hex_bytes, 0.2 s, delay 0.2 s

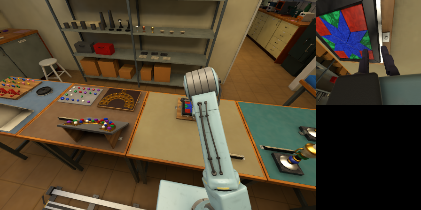R 253 641 588, 4 98 22, -16 22 -96, 27. Base. Camera 703, 0 71 71, 100 0 0

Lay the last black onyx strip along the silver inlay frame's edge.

8006CD63370C80D7FC00B800800800
